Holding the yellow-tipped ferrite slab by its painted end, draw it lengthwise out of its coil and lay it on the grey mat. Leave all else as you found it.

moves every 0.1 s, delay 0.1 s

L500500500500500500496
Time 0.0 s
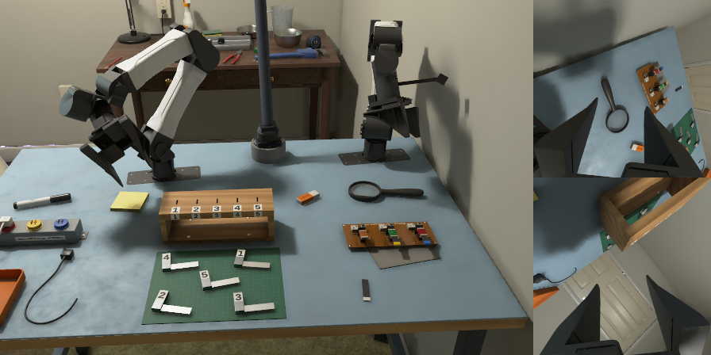C531 R424653497546535418584453528075 L587647533515585450448464423075

L498500494499496503500
L496500484498489509493
L493501471496480516500
L489502460494473523493
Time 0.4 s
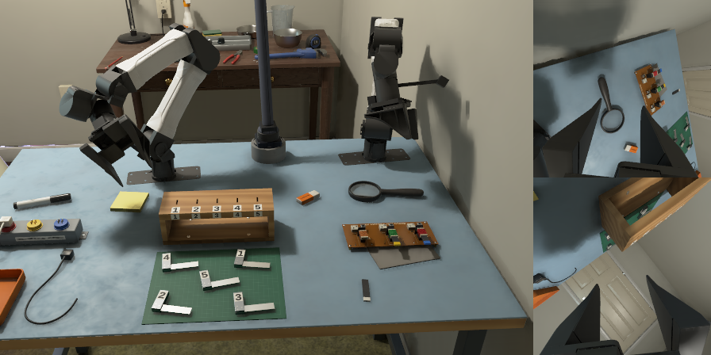C531 R424653497546535418584453528075 L586647530513586450458460419064

L487505454492469526500
L486508453492467528493
L485510453493467528500
L485510452493466528493
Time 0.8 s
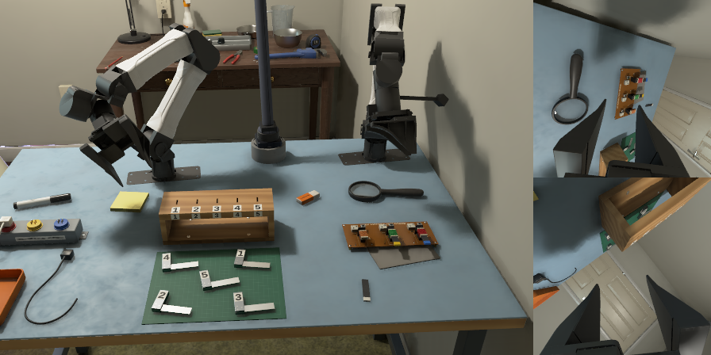C531 R424653497546535418584453528075 L581650513506584446508446416050

L486512453492466528500
L487513453492466528493
L487514454492466528500
L487516454493466528500
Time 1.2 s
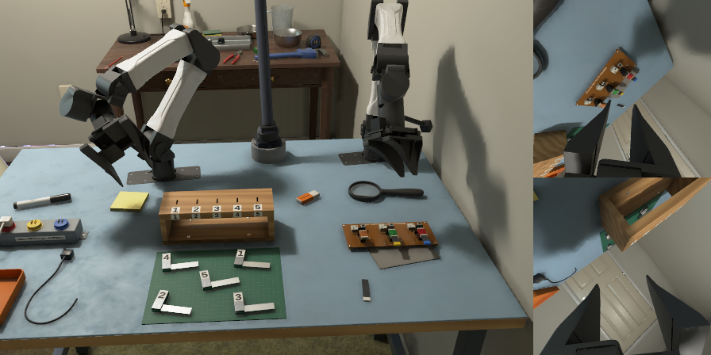C531 R424653497546535418584453528075 L576654496501580440560452436036

L487518454492466529500
L487518455492466529500
L489518460493469526500
L492518464494472523497
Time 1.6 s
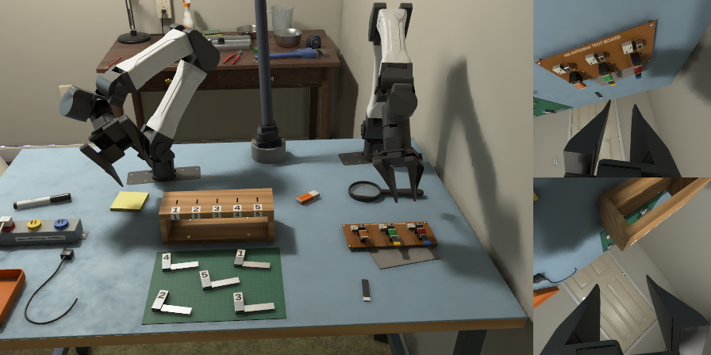C531 R424653497546535418584453528075 L571661480501574433594477475036

L495516472495478518497
L496512479496483514500
L497508487497490508500
L499504493498495504500
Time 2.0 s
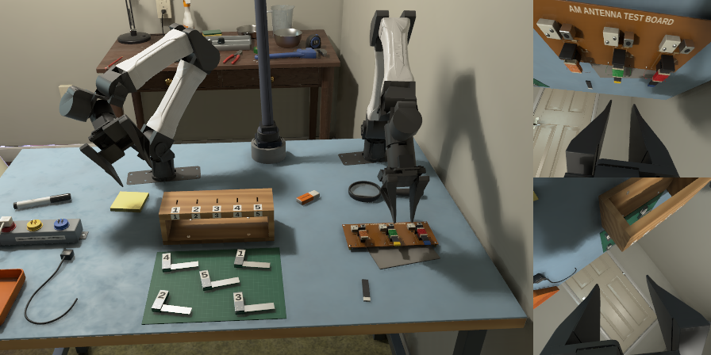C531 R424653497546535418584453528075 L569667471503571430600498502033

L501501496
hold
L500500499500499500497
L498504497
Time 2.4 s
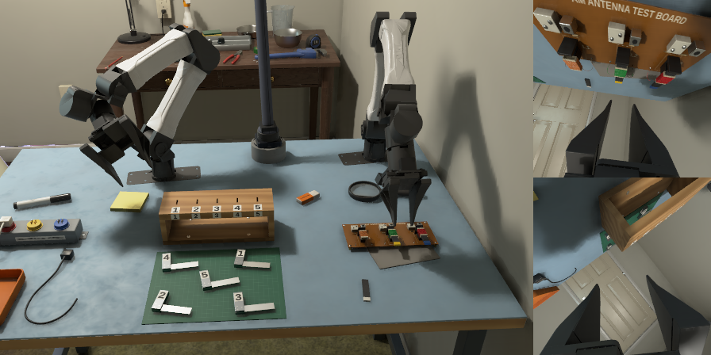C531 R424653497546535418584453528075 L569667469503571429600500504033

L495510495500499501494
L492516494500498502500
L492521494501498502500
L495522496501498502500
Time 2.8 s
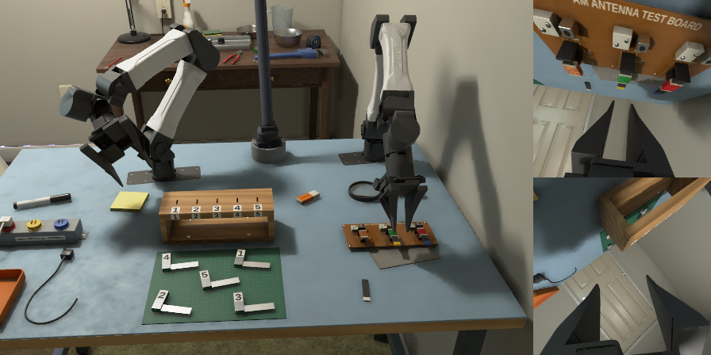C531 R424653497546535418584453528075 L567671468503571430600501505025

L497518498500498501500
L499511499
hold
L500502499
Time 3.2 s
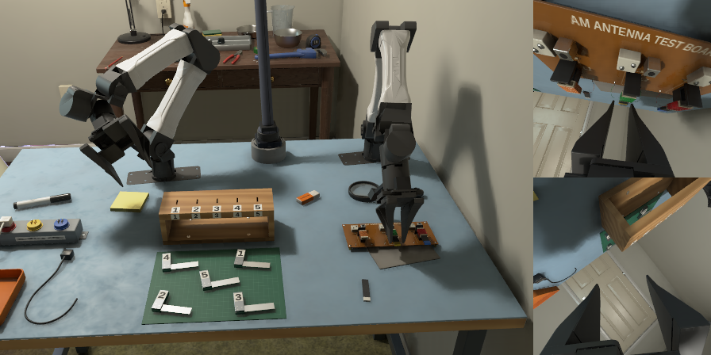C531 R424653497546535418584453528075 L566677467503572430600502507025

hold
L500501500500499501494
L500500499
hold
L500500498
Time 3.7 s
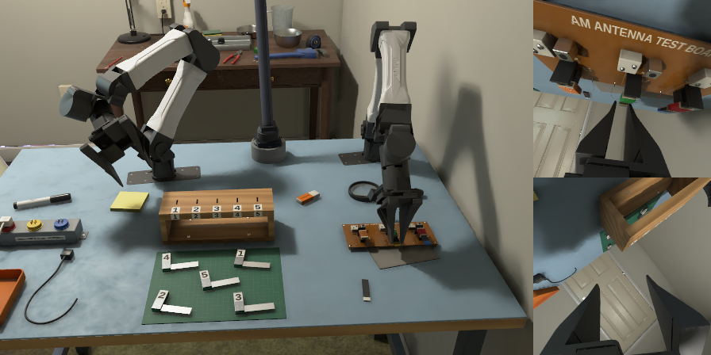C531 R424653497546535418584453528075 L566677467503572430600503507019

L500501499500500500491
hold
L500500499
L502499496
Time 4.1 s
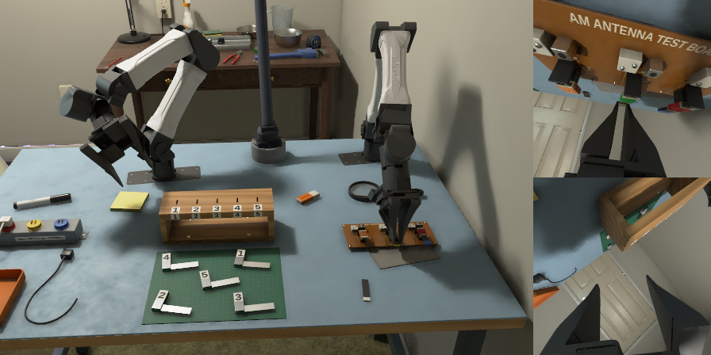C531 R424653497546535418584453528075 L566677467503572430600502507013

L503498493499500500500
L503498487
L503499483
L503499480
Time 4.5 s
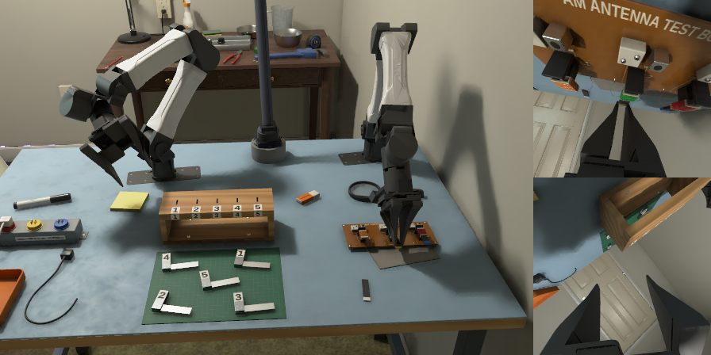C531 R424653497546535418584453528075 L567677465503571430600503508013

L503500480
L502500482
L502500485
hold
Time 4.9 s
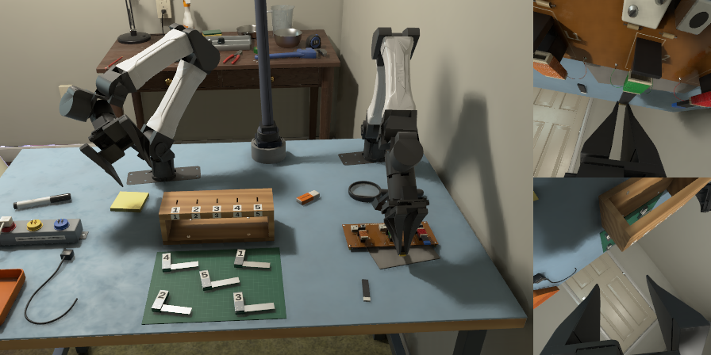C531 R424653497546535418584453528075 L567677457503571429600503508012

L501501497
hold
hold
L499500499500506500497
L497500498500512500500
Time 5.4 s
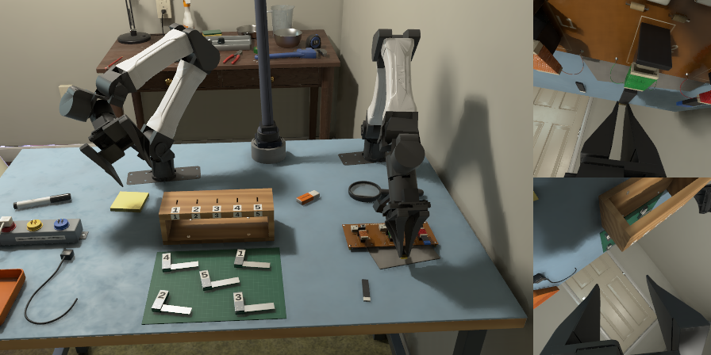C531 R424653497546535418584453528075 L567677455503571429600503508012

L495500497500518500500
L494499497500521499500
L493499498500522499500
L493499500500523500500
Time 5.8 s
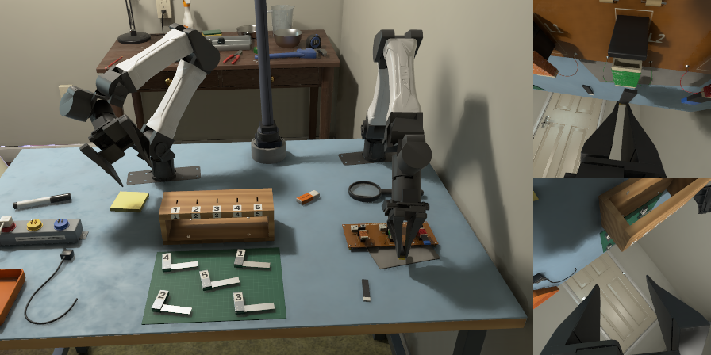C531 R424653497546535418584453528075 L566677455490571430599503488012

L493499501500523500500
L494499502500523500500
L494500502501523500500
L495501503501523500500
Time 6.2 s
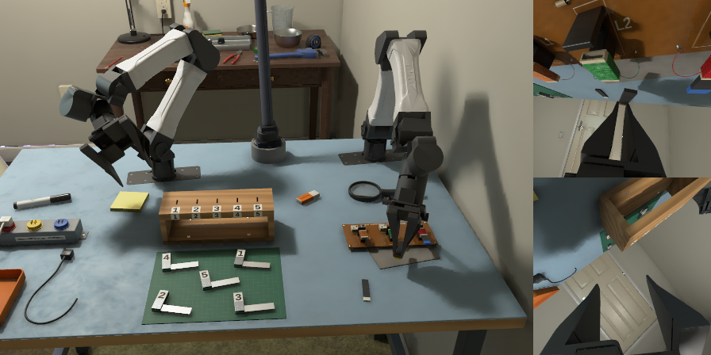C531 R424653497546535418584453528075 L564676455473571435593502463012

L495501504500523500500
L495502505500522500500
L495503506500522500500
L496504506500523500500
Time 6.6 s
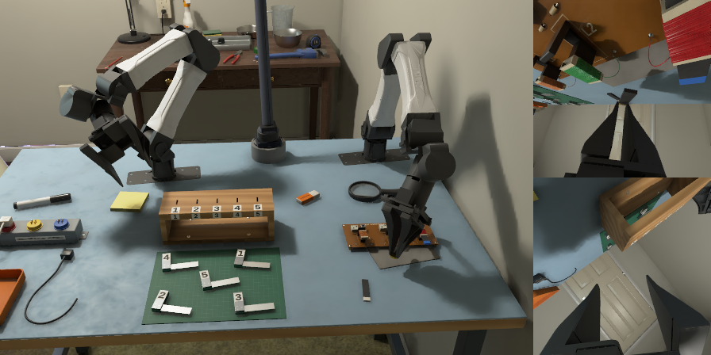C531 R424653497546535418584453528075 L561676456453571447576502435012

L497505507500523500500
L498506507500523500500
L498506508500523500500
L499506508500523500500
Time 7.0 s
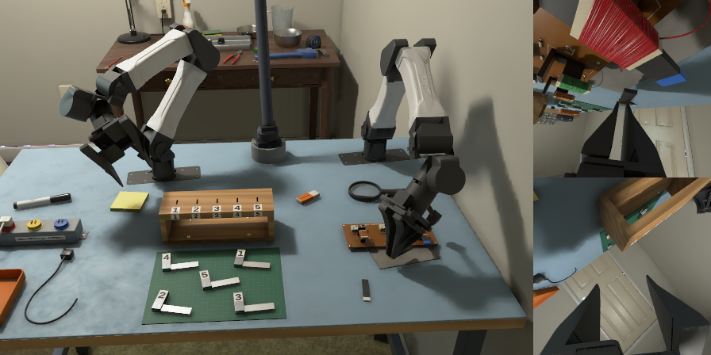C531 R424653497546535418584453528075 L560678459441572463554502416012

L499505507500519500500
L499505506500515501500
L498503504500509501500
hold
